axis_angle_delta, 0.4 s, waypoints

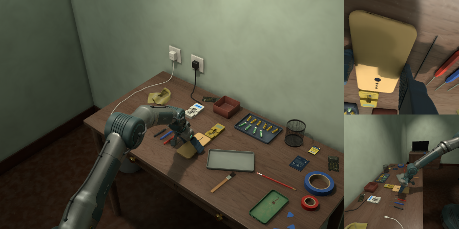R 800 224 19, 40 12 -91, 0 99 12, 78. Camera -220 -743 1295, 55 56 -62, 68 -73 -6

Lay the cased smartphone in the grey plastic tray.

position: 0.6 -1.6 2.9; rotation: -0.03 0.01 -1.00 5.2; gripper: 6.8
